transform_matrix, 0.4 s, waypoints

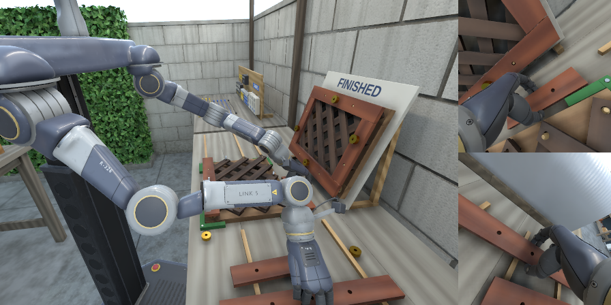R 648 -203 27, 0 0 -100, 35 -94 0, 48, tips 15 15 124, 24 78 126, 6 79 126, -10 40 66, -22 39 59. L 636 229 14, -1 0 -100, -94 -35 1, 45, tips 15 -18 124, 23 -78 125, 6 -78 125, -10 -42 56, -22 -42 51. Base. Camera 557 -534 536, -22 88 -43, 97 22 -4
right matrix: 0.937 0.350 0.001 0.648 0.350 -0.937 -0.001 -0.203 0.001 0.002 -1.000 0.027; gripper: 0.048; thumb: 0.015 0.015 0.124; index: 0.024 0.078 0.126; middle: 0.006 0.079 0.126; ring: -0.010 0.040 0.066; little: -0.022 0.039 0.059
left matrix: 0.353 -0.936 -0.006 0.636 -0.936 -0.353 -0.001 0.229 -0.001 0.006 -1.000 0.014; gripper: 0.045; thumb: 0.015 -0.018 0.124; index: 0.023 -0.078 0.125; middle: 0.006 -0.078 0.125; ring: -0.010 -0.042 0.056; little: -0.022 -0.042 0.051
base: 0.000 0.000 0.000

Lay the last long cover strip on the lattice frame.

right matrix: 0.937 0.350 0.001 0.648 0.350 -0.937 -0.001 -0.203 0.001 0.002 -1.000 0.028; gripper: 0.031; thumb: 0.016 0.029 0.123; index: 0.023 0.071 0.125; middle: 0.006 0.071 0.124; ring: -0.010 0.040 0.063; little: -0.021 0.039 0.056
left matrix: 0.353 -0.936 -0.006 0.635 -0.936 -0.353 -0.001 0.229 -0.001 0.006 -1.000 0.014; gripper: 0.031; thumb: 0.016 -0.032 0.122; index: 0.023 -0.072 0.124; middle: 0.006 -0.071 0.123; ring: -0.010 -0.041 0.057; little: -0.021 -0.042 0.051
